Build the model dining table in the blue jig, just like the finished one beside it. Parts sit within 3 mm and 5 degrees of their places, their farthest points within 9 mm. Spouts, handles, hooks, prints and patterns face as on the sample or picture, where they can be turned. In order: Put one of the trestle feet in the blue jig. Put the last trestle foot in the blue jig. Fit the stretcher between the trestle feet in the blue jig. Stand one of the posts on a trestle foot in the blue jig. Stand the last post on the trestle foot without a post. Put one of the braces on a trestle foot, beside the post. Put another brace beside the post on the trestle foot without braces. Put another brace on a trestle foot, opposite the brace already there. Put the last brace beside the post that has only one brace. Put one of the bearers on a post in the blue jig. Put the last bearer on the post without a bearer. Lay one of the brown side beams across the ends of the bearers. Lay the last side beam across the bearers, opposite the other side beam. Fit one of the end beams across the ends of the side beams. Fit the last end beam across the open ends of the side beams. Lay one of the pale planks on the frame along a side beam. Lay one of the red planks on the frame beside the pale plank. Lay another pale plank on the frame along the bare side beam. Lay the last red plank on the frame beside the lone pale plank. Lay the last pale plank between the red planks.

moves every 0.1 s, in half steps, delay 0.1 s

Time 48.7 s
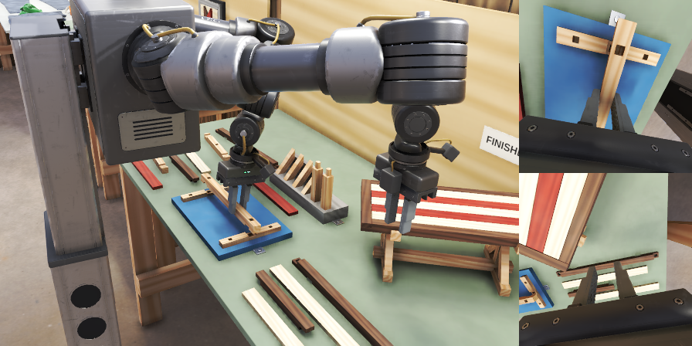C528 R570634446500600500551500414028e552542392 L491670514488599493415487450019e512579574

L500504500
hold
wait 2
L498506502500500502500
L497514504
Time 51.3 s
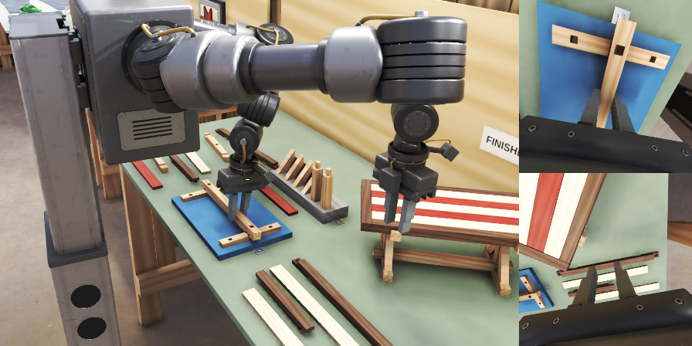C528 R570634446500600500551500414028e552542392 L492674515492600495414491450019e511582572

L501522504509500485500
L499524504506500489500
L500526502
hold
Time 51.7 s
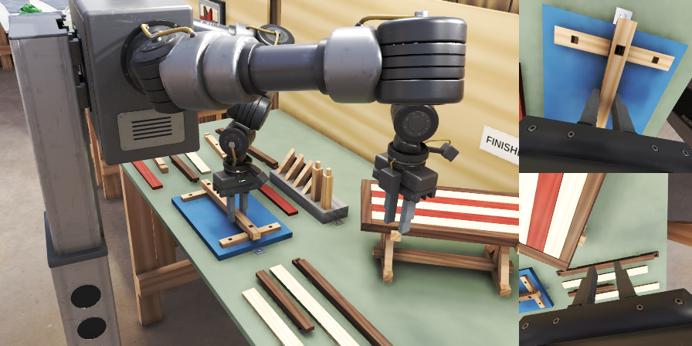C528 R570634446500600500551500414028e552542392 L491675515499600499414498449020e512582568

L499520504502500498500
hold
hold
hold
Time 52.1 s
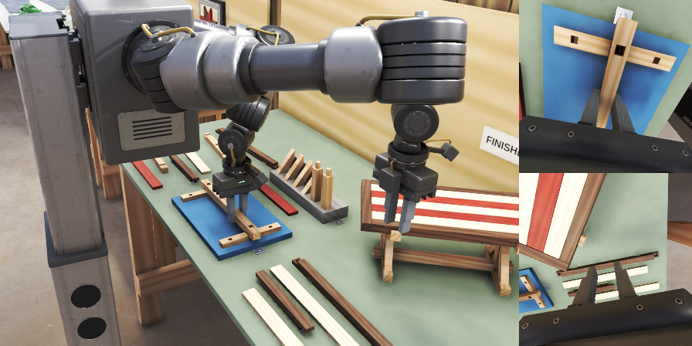C528 R570634446500600500551500414028e552542392 L492675515500600499414499449019e512582567

hold
L499510504
L500502502504500501500
hold
L502500498
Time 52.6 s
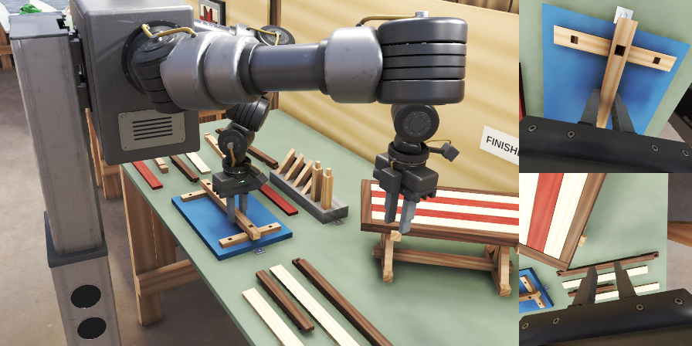C528 R570634446500600500551500414028e552543392 L491675515500600500414499449019e512582567

L500502500
L500502502
L497502506500500500500
hold
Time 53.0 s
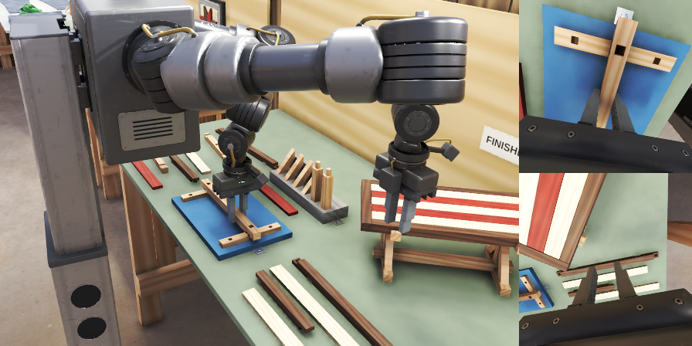C528 R570634446500600500551500414028e552542392 L492675515499600500414500449019e512582566

L500500502497500504500
L502500498497502506500
L500500498500500502500
L498500498503500496500
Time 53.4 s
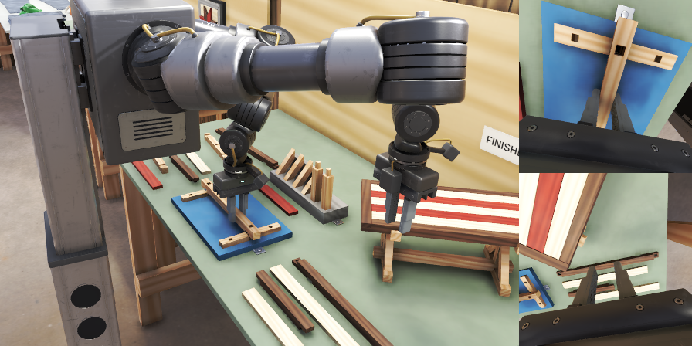C528 R570634446500600500551500414028e552542392 L492675515497600499413497450019e512582568

L498500500503498493500
L498500500506498491500
L500502500503498494500
L500504500500500500500
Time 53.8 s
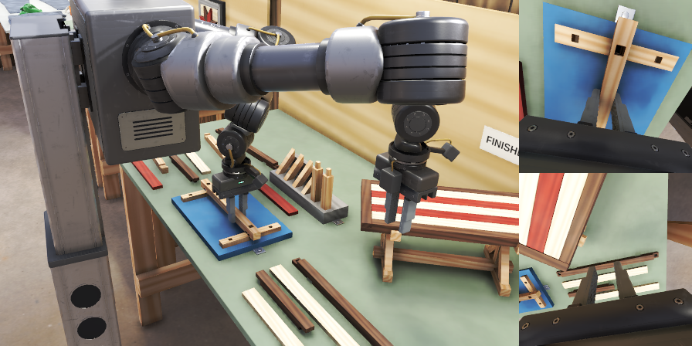C528 R570634446500600500551500414028e552542392 L491675515502600502414503449019e512582564

L500508502497500504500
L500510502497502506500
L500508502
hold
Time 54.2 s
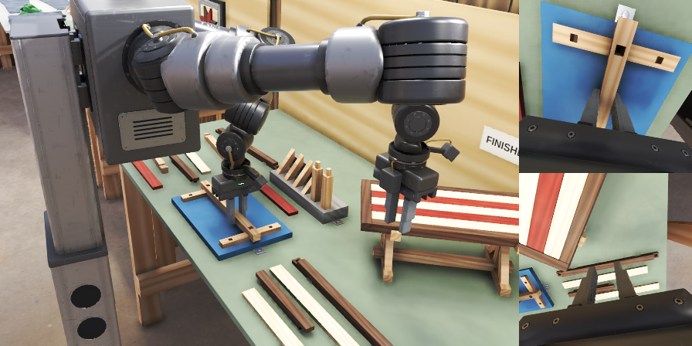C528 R570634446500600500551500414028e552542392 L491676515500600501414500449019e512583566

hold
hold
hold
L500504500
L500502500
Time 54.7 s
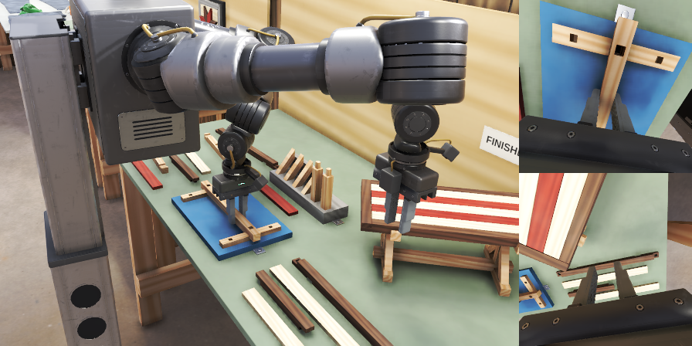C528 R570634446500600500551500414028e552542392 L491676515500600500414500449019e512583566

L500500500502500498500
L500500500503498494500
L500500500502500498500
L500500500499500504500
L500500502495502507500
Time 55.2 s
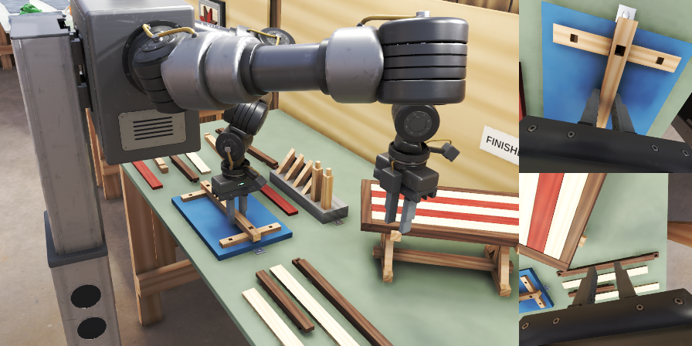C528 R570634446500600500551500414028e552542392 L491676515501600502414502449019e512583564

L500500502495502507500
L500502502
L500504500500500500500
L498508500503500496500
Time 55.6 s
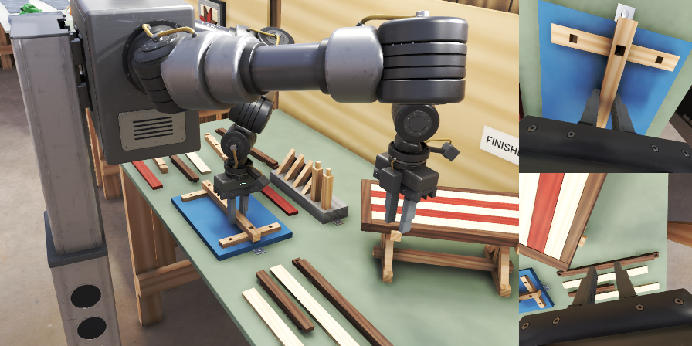C528 R570634446500600500551500414028e552542392 L492677515497600499414497450019e512584568

L498512498501498494500
hold
hold
hold
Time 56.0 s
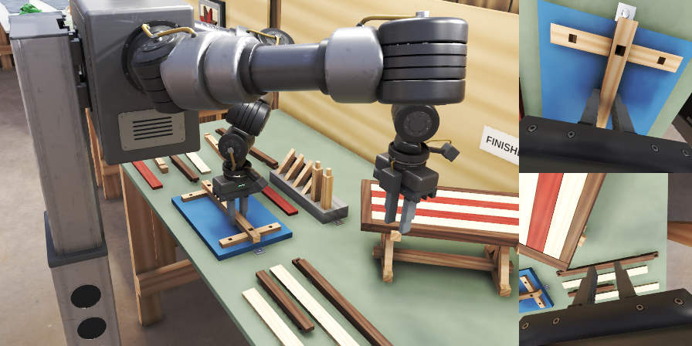C528 R570634446500600500551500414028e552542392 L492677515499600501414500450019e512584566

hold
hold
hold
L500504500
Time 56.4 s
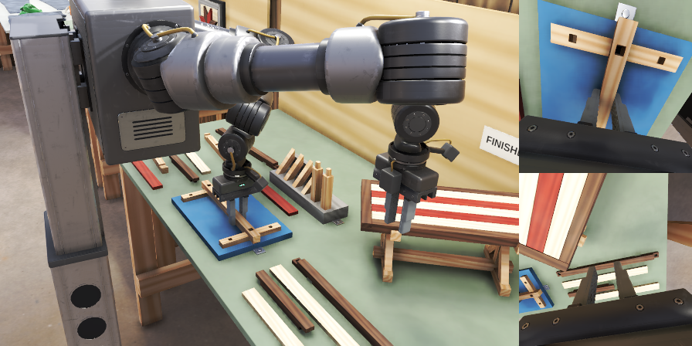C528 R570634446500600500551500414028e552542392 L492677515500600501414500450019e512584566

L500500500
hold
L498500500498498498500
L498502500498496498500
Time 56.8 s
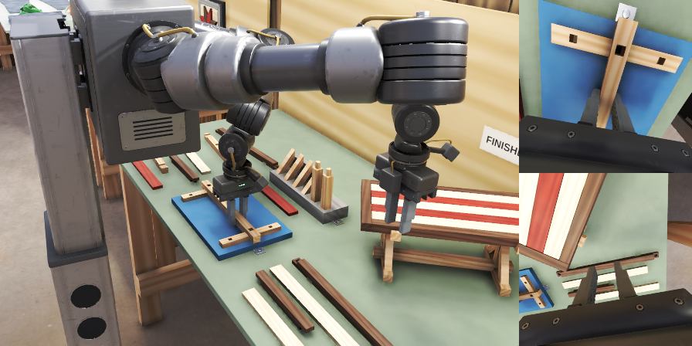C528 R570634446500600500551500414028e552542392 L492677515499600501414500449019e512584566

hold
L498502498498498500500
L500502498498500500500
L500502500
L500502502
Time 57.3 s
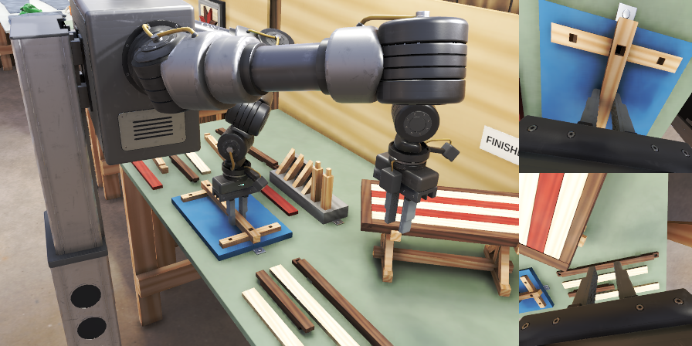C528 R570634446500600500551500414028e552542392 L491677515500600500414500449019e512584566

L500502502498502498500
hold
hold
L500504500498500500500
L500508500
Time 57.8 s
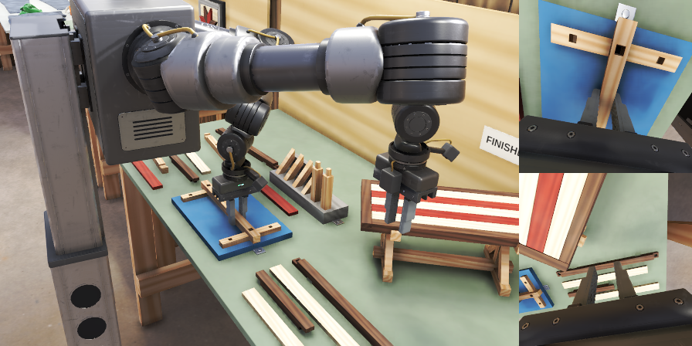C528 R570634446500600500551500414028e552542392 L491677515500600500414500449019e512584566

L500510500496500497500
hold
hold
hold
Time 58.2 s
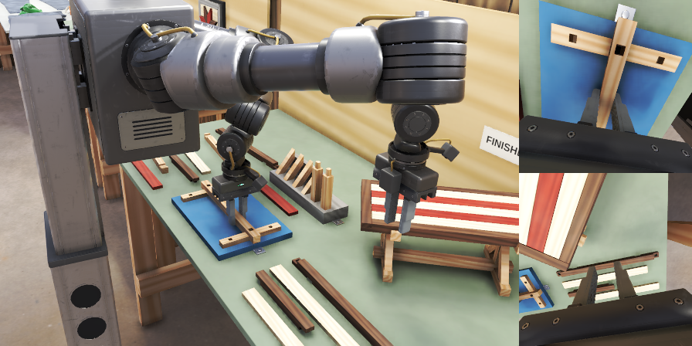C528 R570634446500600500551500414028e552542392 L491677515501600499414500449019e511584567

L500504502500500500500
L500500502500500500510
L500500502500500500509
L500500500
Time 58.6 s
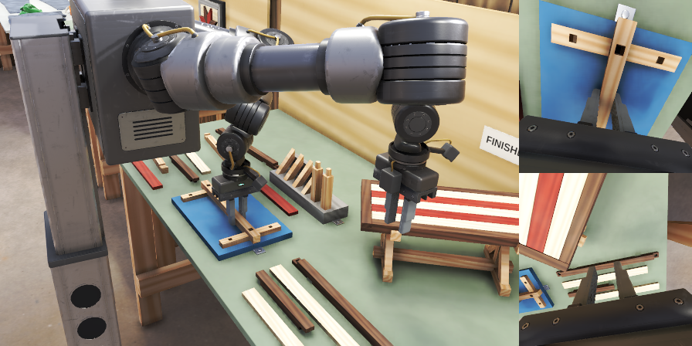C528 R570634446500600500551500414028e552542392 L491677515501600499414500449025e511584567

hold
hold
hold
L500488502e503484494
L500476502
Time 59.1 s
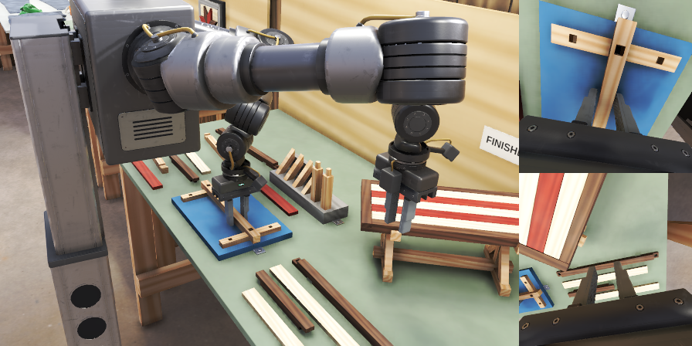C528 R570634446500600500551500414028e552542392 L491677515501600499414500449028e511584567

L500460502502500502500
L495454503
L492460513
L483476527500500500472
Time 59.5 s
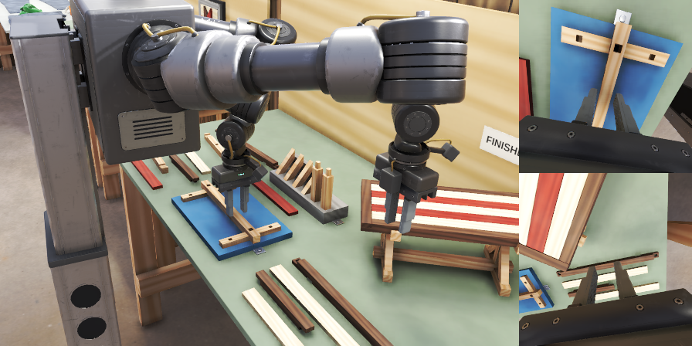C528 R570634446500600500551500414028e552542392 L491669515500600500414500449028e513578567

L470490549e500482535
L458498571e498476542
L447500590e494480556
L443502595
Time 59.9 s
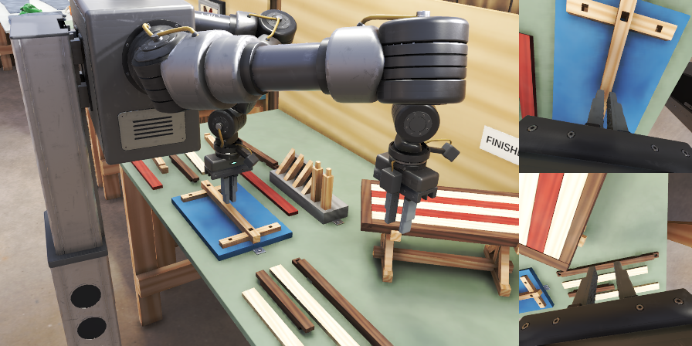C528 R570634446500600500551500414028e553542392 L485668526500600500414500449000e513574572

L447502590
L453504579
L464504560
L474506542
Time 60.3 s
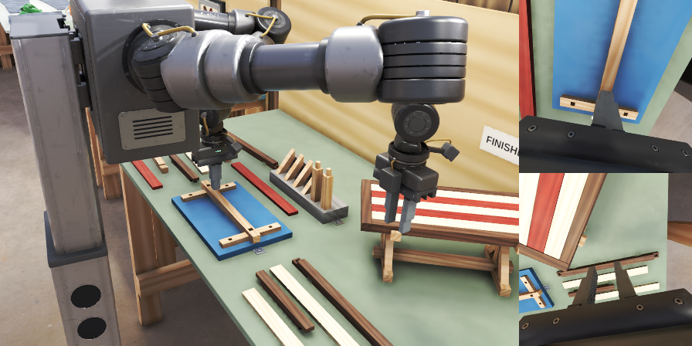C528 R570634446500600500551500414028e552542392 L475668543500600499414500449000e510575586

L485512524
L494520511
L499522504
L500520500
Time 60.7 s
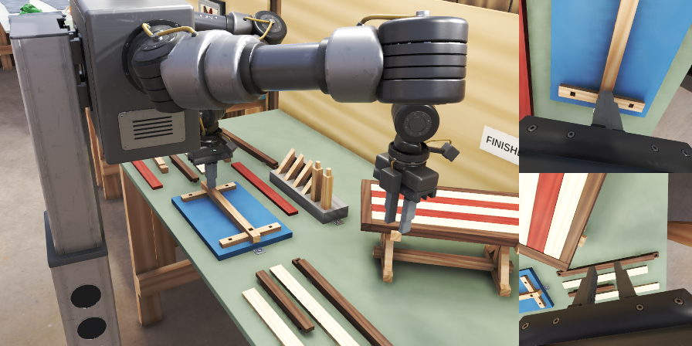C528 R570634446500600500551500414028e553542392 L472671547500600500414500449000e507578592

L500516500
L500520500
hold
L500522500
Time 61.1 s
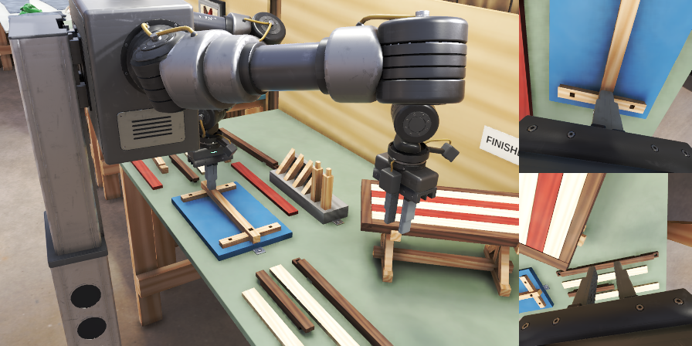C528 R570634446500600500551500414028e553542392 L472671547500600500414500449000e506579593

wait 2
L500514500
L500508500
hold
L502506498
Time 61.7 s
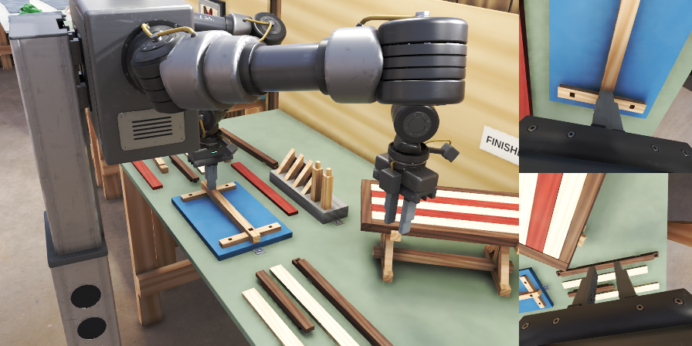C528 R570634446500600500551500414028e553542392 L472671547500600500414500449000e506579593

hold
L504508499500500500500
hold
hold
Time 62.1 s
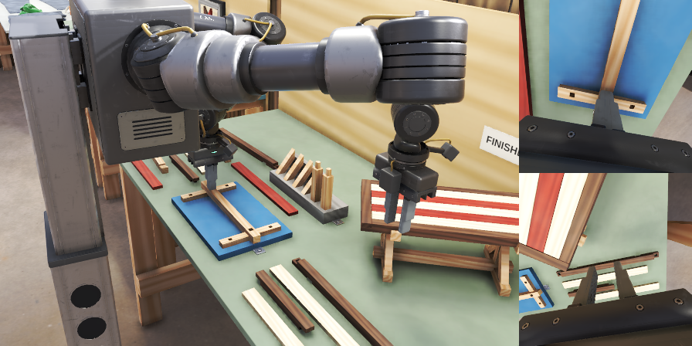C528 R570634446500600500551500414028e552542392 L473671547500600500414500449000e506579593

L506510499
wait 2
L504508499
L502504498
L503504496
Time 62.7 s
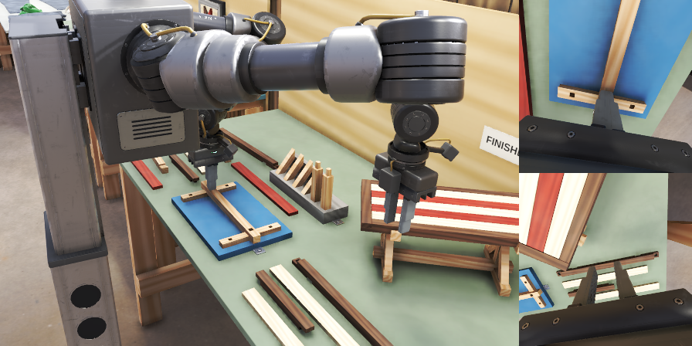C528 R570634446500600500551500414028e553542392 L473671547499600501414500449000e506579593

hold
L503504494
L503504494
hold
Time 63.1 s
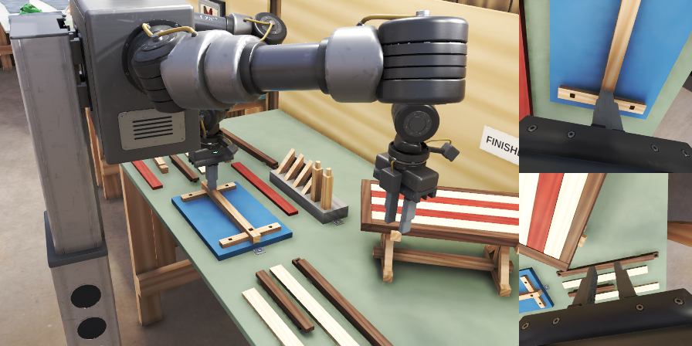C528 R570634446500600500551500414028e553542392 L473671547500600501414500449000e507579592

hold
L500500500
hold
hold
L500490500
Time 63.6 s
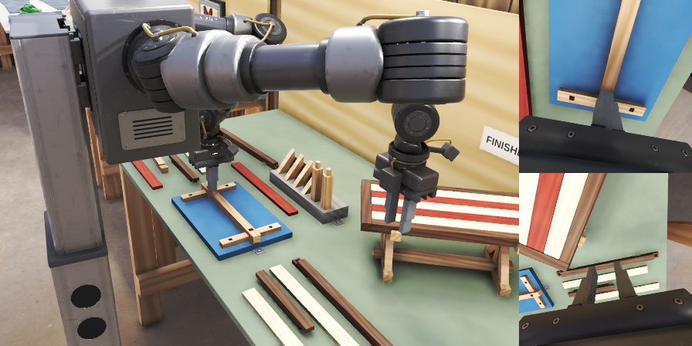C528 R570634446500600500551500414028e552542392 L473672546500600500414500449000e507580592

L504480501500500500536
L519468497
L538464495e507446507
L563460491e505432515
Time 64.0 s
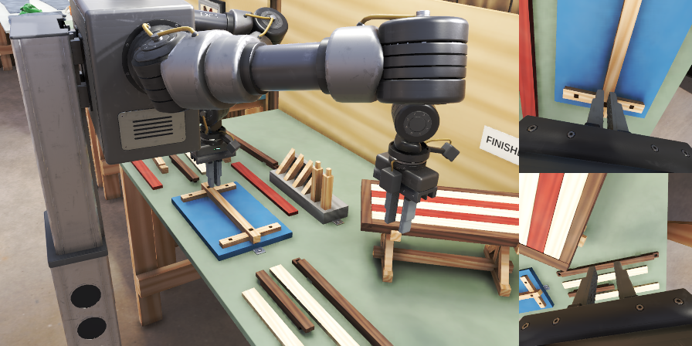C528 R570634446500600500551500414028e552542392 L476667546500600500414500449015e508576592

L583458491
L598454488
L604452487
L606450487
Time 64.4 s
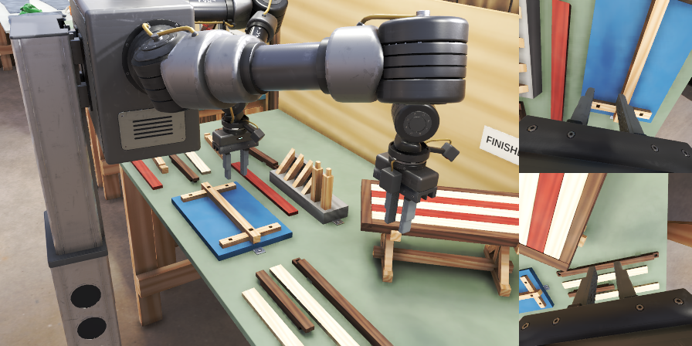C528 R570634446500600500551500414028e553542392 L492659544500600500414500449036e508563595

L604452487
L604452487
L604452487
L606452487
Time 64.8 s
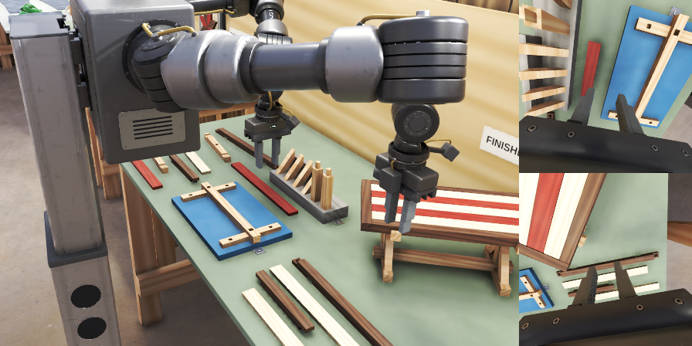C528 R570634446500600500551500414028e553542392 L515648541499600500414500449036e508550594

L602456487e506458469
L598464488
L587476490
L571490491
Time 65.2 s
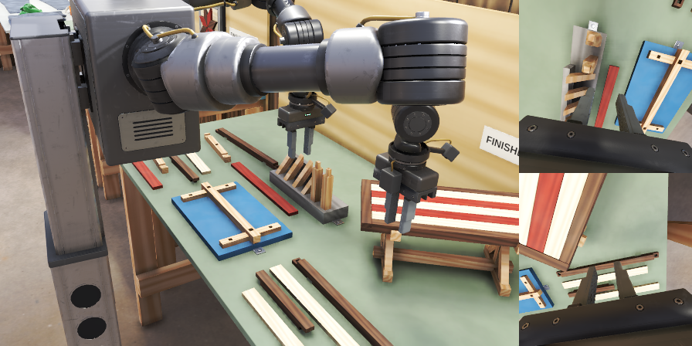C528 R570634446500600500551500414028e552543392 L532641539499600500414500449036e509545589

L554502494
L531510496
L514512499
L504510501
